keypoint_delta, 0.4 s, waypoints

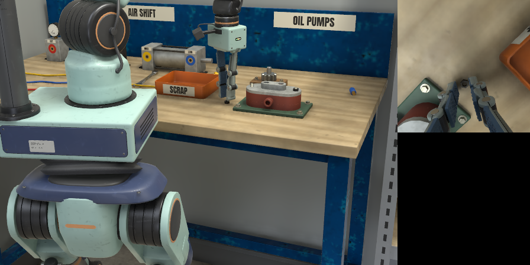R 67 451 1470, 0 100 1, -58 -1 82, 21. Camera 487, -1 36 93, 100 2 0

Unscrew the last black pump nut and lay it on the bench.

R510446497479500492523500507
